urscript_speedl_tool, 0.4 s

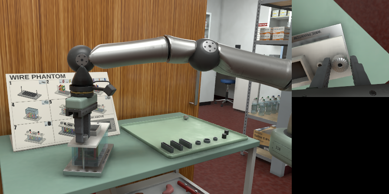R -175 260 701, 0 100 0, -20 0 -98, 34. Base. Camera 1242, 1 19 98, 100 -4 0

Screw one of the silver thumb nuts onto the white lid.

speedl(in_tool([0.000, 0.001, 0.000, 0.00, 0.00, 1.43]), a=5)
rq_move(255)
set_base([0.000, 0.000, 0.000])
